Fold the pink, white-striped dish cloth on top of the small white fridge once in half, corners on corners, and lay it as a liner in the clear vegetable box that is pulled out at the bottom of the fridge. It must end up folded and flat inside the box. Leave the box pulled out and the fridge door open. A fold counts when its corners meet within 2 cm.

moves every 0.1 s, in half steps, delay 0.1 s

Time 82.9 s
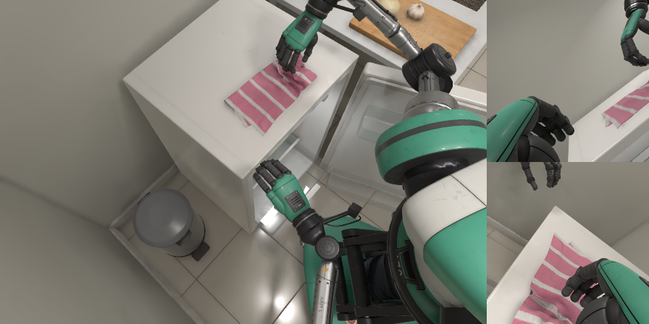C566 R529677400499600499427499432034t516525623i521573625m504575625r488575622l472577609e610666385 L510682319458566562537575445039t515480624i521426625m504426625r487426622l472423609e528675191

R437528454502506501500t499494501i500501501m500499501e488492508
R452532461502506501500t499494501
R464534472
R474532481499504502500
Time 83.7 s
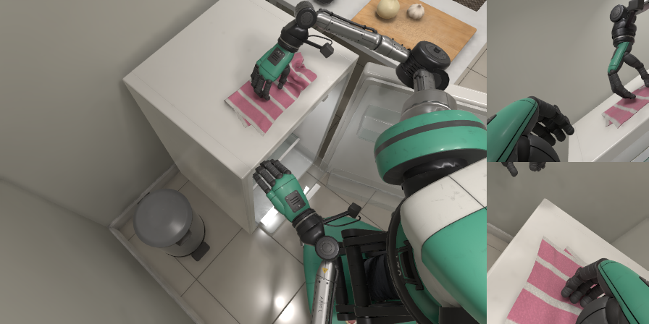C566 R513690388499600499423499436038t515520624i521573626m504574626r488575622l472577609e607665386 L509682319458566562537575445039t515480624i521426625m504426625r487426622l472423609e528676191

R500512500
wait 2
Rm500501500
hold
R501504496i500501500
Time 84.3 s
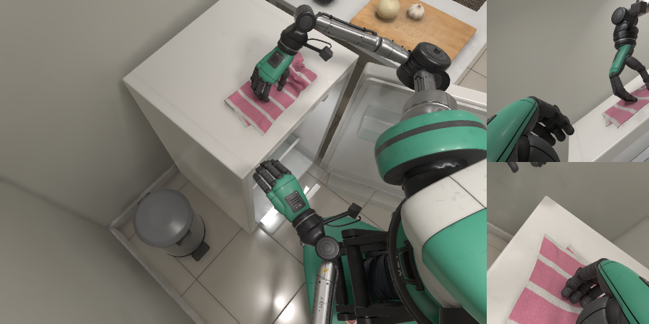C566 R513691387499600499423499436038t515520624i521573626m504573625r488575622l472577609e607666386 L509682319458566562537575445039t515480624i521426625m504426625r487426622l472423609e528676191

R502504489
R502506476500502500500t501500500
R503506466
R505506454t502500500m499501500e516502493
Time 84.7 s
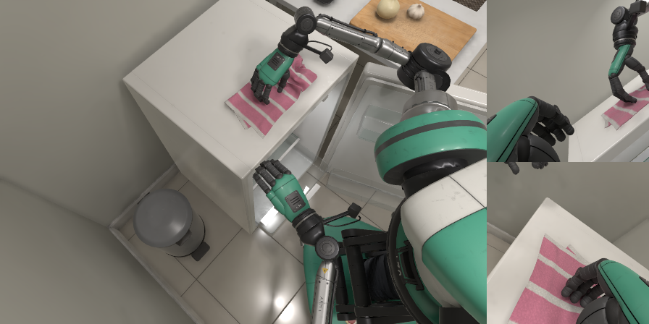C566 R513691385499600500423499436039t514520624i521574625m504574625r488575622l472577609e608666386 L509682319458566562537575445039t515480624i521426625m504426625r487426622l472423609e528676191

R506506444498502499500e519500493
R507504440498504499500t503500500
R507504440i500501500
R507504443499502502500
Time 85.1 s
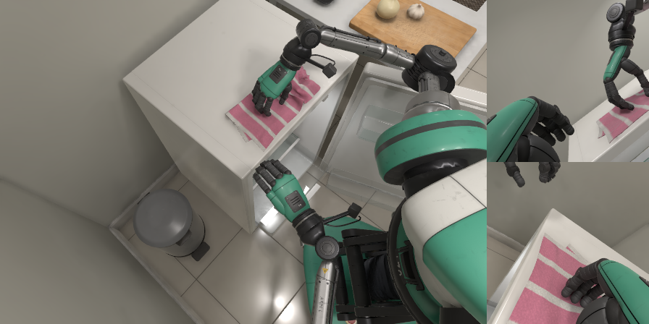C566 R514691374499600500422499438039t514520624i521573625m503574625r488575622l472577609e611667384 L510682319458566562537575445039t515480624i521426625m504426625r487426622l472423609e528676191

R506504450
R504504464498502499500i500501500m501500500
Rt501501500
hold
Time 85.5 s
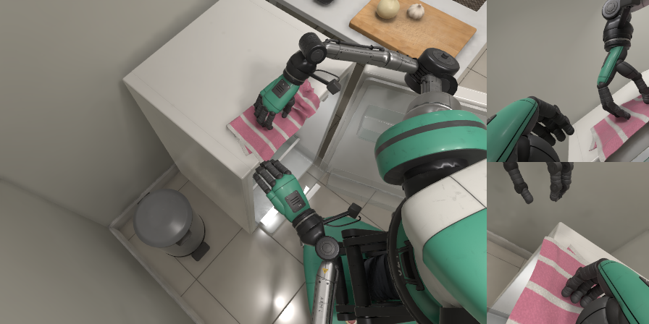C566 R515692364499600500421499439039t515519624i521574625m504574625r488575622l472577609e612668383 L510682319458566562537575445039t515480624i521426625m504426625r487426622l472423609e528676191

hold
R500480500 L504504501502502501500
R504458501497502503500t501497501i500505500m500504500r500503500l500503500 L508510499503504503500
R520450507492506512500t500493500i500506500m500507500r500506500l501505500e523514483 L510510498504506501500
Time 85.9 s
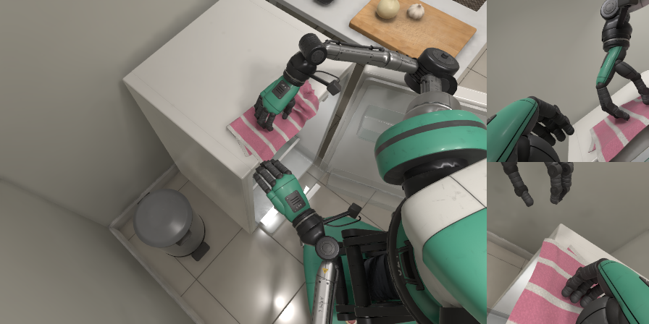C566 R515690363499600500421499439039t516520624i521574625m504574625r488575622l472577609e612668383 L510682320458566563537575446039t515480624i521426625m504426625r487426622l472423609e528676191

R542456515489512519500t499494500 L511508499504506501500
R563462522485514524500m500503500l500503500 L511508502503504503500
R572468527484514525500 L509510502503502503500
R579474531485516524500 L506510502503504503500
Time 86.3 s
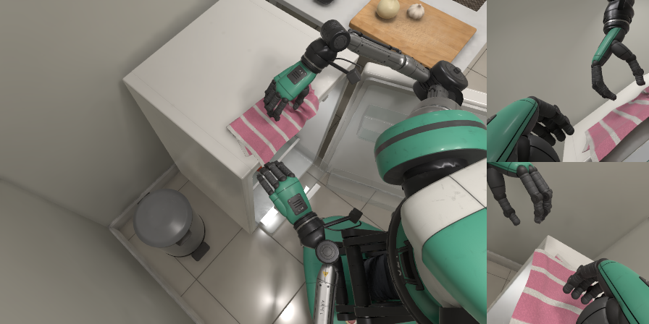C566 R523681366486599493418484446051t515514624i521580625m504581625r488581622l473582609e621675375 L512684320459563566534577446039t515480624i521426625m504426625r487426622l472423609e530679190

R583480532485516524500 L506510502503504503500
R583488532485514524500e540544408 L507510501503504503500
R582500531485514524500 L507508501504504501500
R582516531486514525500 L506508502504504501500
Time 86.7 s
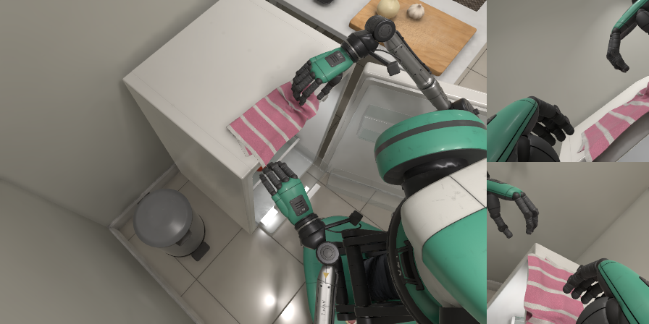C566 R539676372466593484417463458052t515514624i521580625m504581625r488581622l472583609e632686355 L513687320460561569530579447039t515480624i521426625m504426625r487426622l472423609e532682189

R580532529488512526500 L506506502
R574542527489512528500 L504506501502502501500
R563542522489512525500 L504504501502504501500
R539526513493508515500 L503502500502502501500
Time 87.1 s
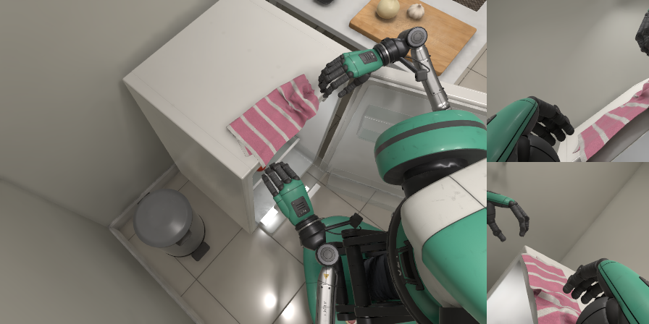C566 R556681378446582481423443471052t515514624i521580625m504581625r488581622l472583609e633695334 L515688321461559571529581448039t515480624i521426625m504426625r487426622l472423609e534685189

hold
L500500500
hold
R494504498t500497500i500503500m500502500r500502500l500503500 L497502503
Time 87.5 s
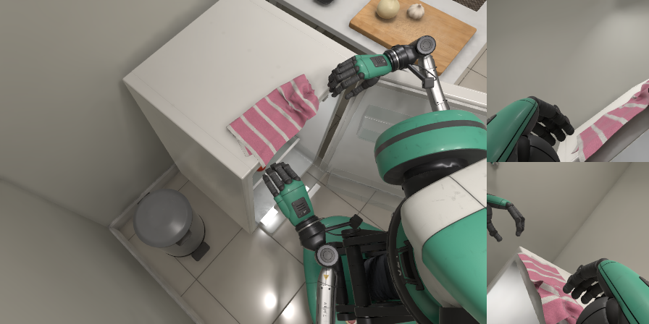C566 R560684380440577480427437476052t515514624i521580625m504581625r488581622l472583609e632697329 L515688321461558571528581449039t515480624i521426625m504426625r487426622l472423609e535685189

R472516487500504503500t500492500i500508500m500508500r500508500l500508500e477522480 L482512524
R449528477499510507500t500487500i500513500m500513500r500513500l500512498 L464522545
R440534475498514509500t500487500i500513500m500513500r500513500l500510497 L459528551e494510550
R446532477498514509500i500508500 L464528545e498510546
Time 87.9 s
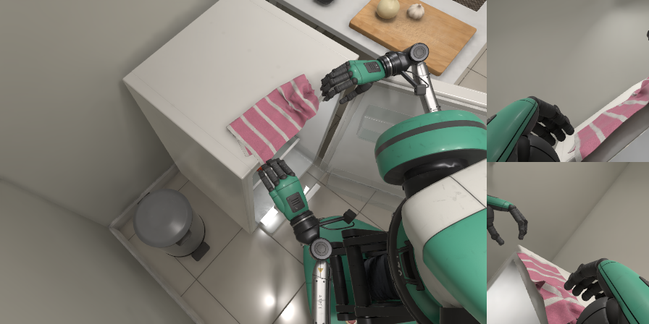C566 R555688378438576482427435478067t515506625i521588625m504588625r487589622l472592608e628701325 L511691326461558571528581449039t515480624i521426625m504426625r487426622l472423609e534687194

R465524486 L477524530
R484518494e502498489 L488522514
R492514501e514490499 L496518505
R493512502e516490503 L497514500
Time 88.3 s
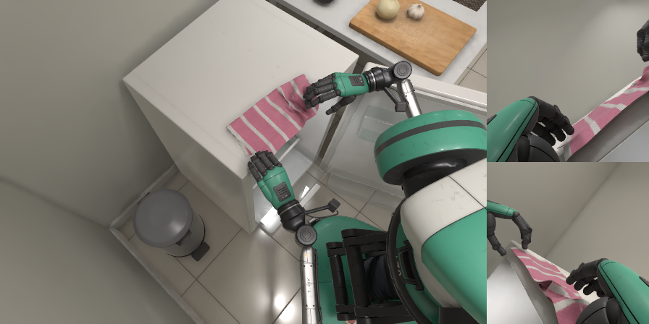C566 R546693374434573485429432483084t515497624i521596625m504596625r487596622l472596607e624704318 L505697333461558571528581449039t515480624i521426625m504426625r487426622l472423609e535689201

R492508501e515492505 L500510497
R489504501e513492506 L505504494
R487502500e512492508 L507502492
R487500500e512490508 L508500494t500503500i500499500m500499500r500498500l500498500
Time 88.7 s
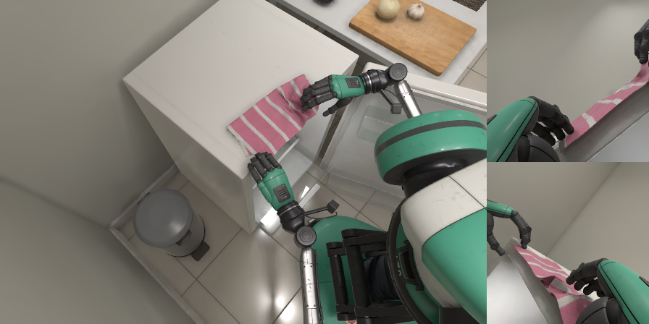C566 R544695375434573485429432483084t515497624i521596625m504596625r487597622l472596607e627702319 L505699332461558572528581449040t515480624i521425625m504424626r487426622l472423609e536691201

R483500498e511492509 L505494497
R480500499e509492511 L503490500t500503500i500498500m500499499r500497500l500497500
R480500499e511492512 L498490509t500503500i500497500m500498499r500497500l501497500
R481498497e511492509 L496492517i500498500m500498500
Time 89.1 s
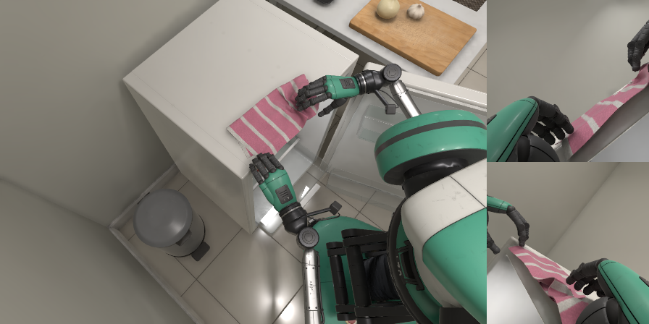C566 R540695375434573485429432483084t515497624i521596625m504596625r487597622l472596607e630700321 L507698331461558571528581449044t515483624i521424625m504423625r487424622l472421609e536690200

R484500497e511492509 L493496523l500499500
R489500498e512490508 L493498523
R494498498e507494504 L497498513
L499498504
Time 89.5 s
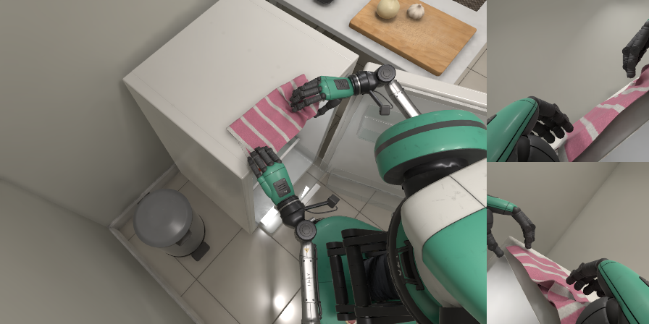C566 R537695374434573485429432483084t515497624i521596625m504596625r487597622l472596607e632698323 L505697336461558571528581449048t515485624i521422625m504421625r487421622l472419609e534689204

hold
R500500500
Rt500503500i500497500m500497500r500498500l500497501
R502498501t500505500i500495500m500495500r500496500l500495502e507494501
R504494501t500505500i500495500m500495500l500495502e515488505
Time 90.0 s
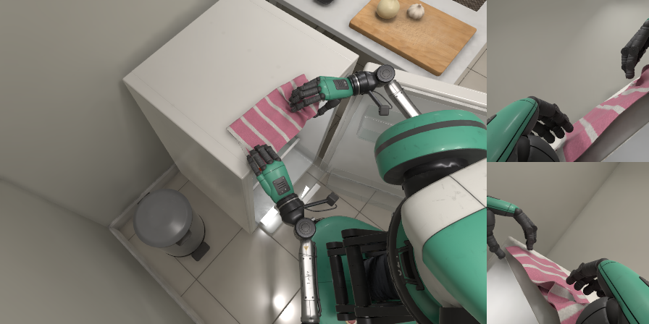C566 R536695374434573485429432483083t515498624i521596625m504596625r487596622l472595607e632698324 L505697337461558571528581449048t515485624i521422625m504421625r487421622l472419609e534689205

R506492500t500505500i500495500m500495500r500496500l500494501e518484507
R504492501t500505500i500495500m500495500r500496500e518484507
R504488501t500505500i500495500m500495500r500496500l500496500e518482507
R506488502t500504500i500495500m500495500r500496500l500497500e518482507
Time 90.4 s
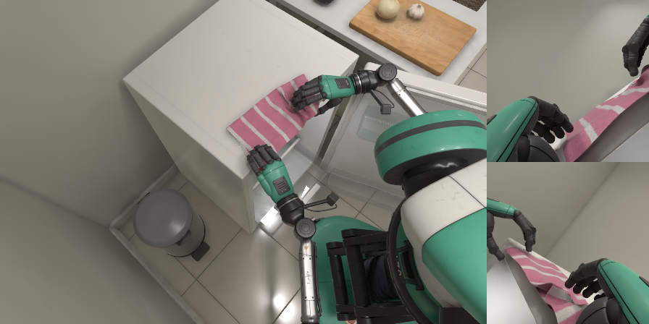C566 R537694374434573485429432483069t515505624i521589625m504589625r488591622l473586610e635695325 L505697337461558571528581449048t515485624i521422625m504421625r487421622l472419609e534689205

R504488501t500504500i500495500m500495500r500496500l500496500e518482507
R504488501t500504500i500495500m500495500r500496500l500496500e516484506
R504486501t500504500i500495500m500495500r500496500l500497500e516482506
R506486502t500504500i500495500m500495500r500495500l500497500e516482506
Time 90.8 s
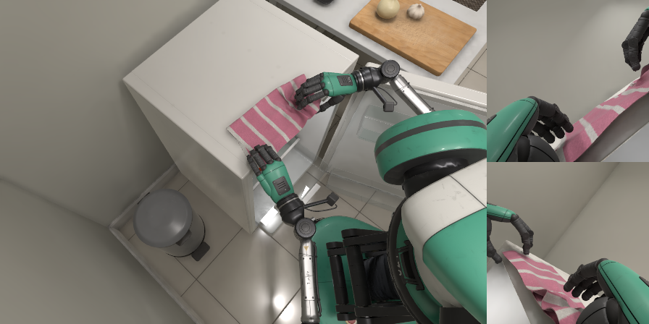C566 R538691374434573485429432483058t515510624i521582625m504583625r488586622l473581610e639691327 L505697337461558571528581449048t515485624i521422625m504421625r487421622l472419609e534689205

R506488502t500504500i500495500m500495500r500495500l500497500e516482506
R504490501t500504500i500495500m500495500r500495500l500497500e515484505 L501500498t500497500i500503500m500503500r500503500l500504500
R504492501t500504500i500495500m500495500r500495500l500497500e515482505 L501498498t500495500i500505500m500505500r500505500l500506500
R506494500t500504500i500495500m500495500r500495500l500496500e513482503 L503496497t500495500i500505500m500505500r500505500l500506500
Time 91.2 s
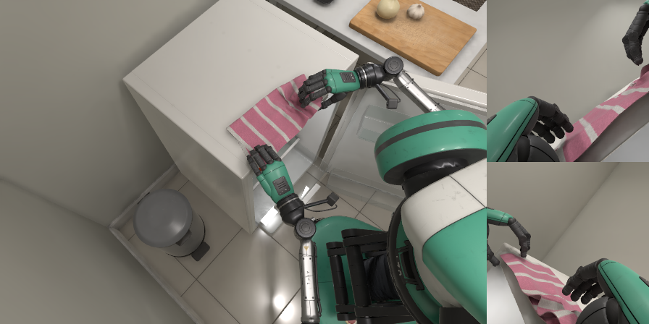C566 R539689375434573485429432483047t515514624i521576625m504576625r488580622l473577609e642687329 L505697336461558571528581449047t515484624i521422625m504422625r487422622l472420609e534689205

R506500500500502500500t500504500i500495500m500495500r500495500e511484499 L501496496t500496500i500505500m500505500r500506500l500506500
R504502501t500504500i500495500m500495500r500494500l500496500e510484501 L501496496t500496500i500505500m500505500r500506500l500506500
R504504501t500505500i500495500m500495500r500494500l500496500e509484502 L501492496t500496500i500505500m500505500r500506500l500506500
R504504501t500505500i500495500m500495500r500494500l500496500e510482503 L503490497t500496500i500505500m500505500r500506500l500505500
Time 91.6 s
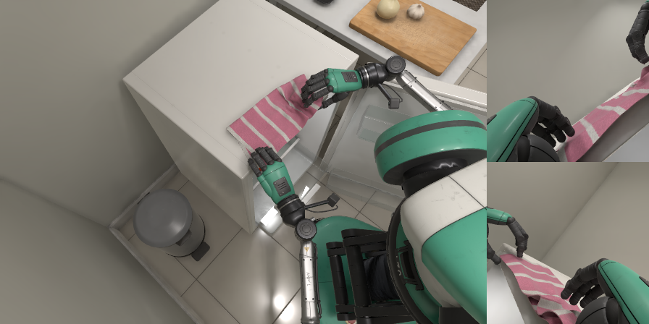C566 R540688375434573485429432484035t515519624i521570625m504570625r488573622l473573610e645683329 L505696336461558571528581449034t515479624i521429625m504429625r487430622l472429609e534689204

R506504500t500505500i500495500m500495500r500494500l500495500e509484502 L503492497t500496500i500505500m500505500r500506500l500505500
R506504500t500505500i500495500m500495500r500494500l500495500e507488501 L503492497t500496500i500505500m500505500r500506500l501505500
R504504501t500505500i500495500m500495500r500494500l500495500e504492501 L501492496t500495500i500505500m500505500r500506500l501505500
R504504501t500505500i500495500m500495500r500494500l500494500 L501492496t500495500i500505500m500505500r500506500l500505500
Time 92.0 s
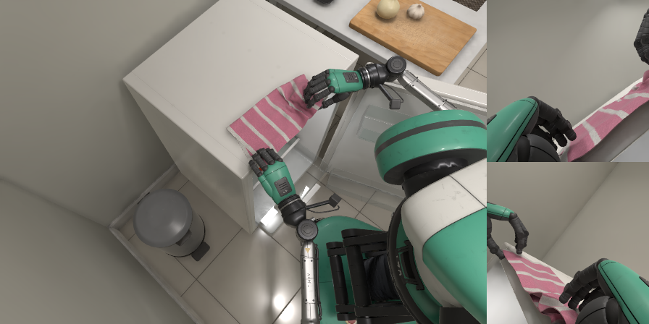C566 R541689375433573485429432484023t515525625i521563625m504563625r488565622l473567610e647680329 L506694335461558571528581449023t515474624i521436625m504435625r487437622l472435609e533688203

R504504501t500505500i500495500m500495500r500494500l500494500 L503490497t500495500i500506500m500505500r500506500l500505500
R506504502t499505500i500494500m500495500r500494500l500494500e507488501 L503492497t500495500i500506500m500505500r500506500l500505500
R506504502t499505500i500494500m500495500r500494499l500494500 Lt500495500i500506500m500505500r500506500l500505500
R504504501t500506500i500494500m500495500r500494499l500494500 L503498497t500495500i500506500m500505500r500506499l500505500
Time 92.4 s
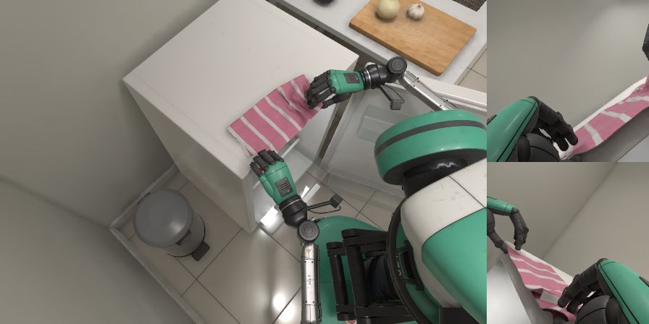C566 R542690375433573485429432484011t515531625i521557626m504557625r488558622l472560610e647678329 L506692334461558571528581449011t515468624i521443626m504442625r487445622l472442609e532687202

R504504501t500506500i500494499m500495500r500494500l500494500e503494500 L503500497t500495500i500506500m500505500r500506499l500505500
R506504500t500506500i500493499m500495500l500494500e507486501 L503502497t500495500i500507499m500506500l500505500
Rt500506500m500494500r500495500l500495499 L501504498t500495500m500506500l500505500
R503502500t500507499 Lt500494500m500506500
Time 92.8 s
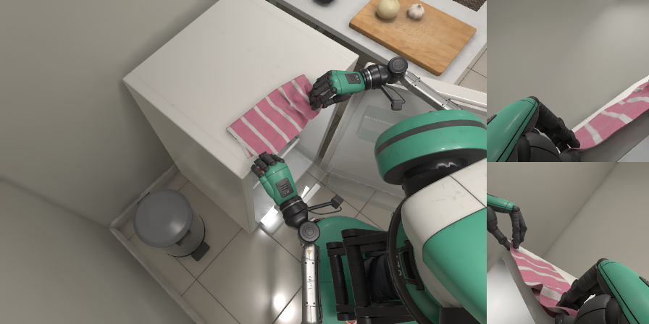C566 R543691375433573485429432484000t515536625i521551626m504551626r488551622l472552610e649676329 L507692334461558571528581449000t515463625i521448626m504448626r487452621l472448609e533687202

Rt501512497i499494498m500497498 L498500499m500501499
R502500501t503530487i498485493m500492495 L500498497t503478492i498512495m501506497
R505492504t506544476i497476488m501488492 L501488498t505462481i497520490m501511494
R507482504t507547471i496473485m501486492 L503478500t508452470i497527485m501514492
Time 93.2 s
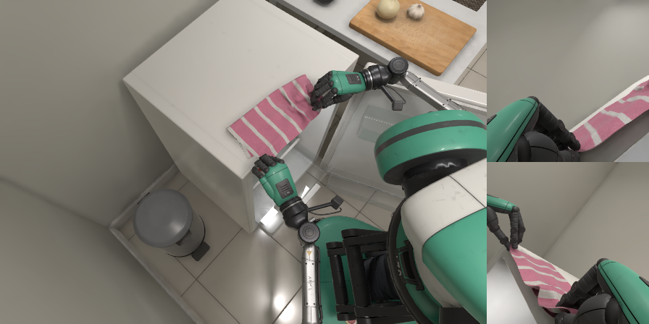C566 R544692375433573485429432484000t515538625i522551626m504549626r488547622l472549609e649676329 L507693333461558571528581449000t514462626i521450625m504451626r487453621l472451609e533687201

R513470506 L505466497
R519460508m502487493 L505454494t508454471
R522448508 L508442491e474458494
R523444507 L511442491e474456494
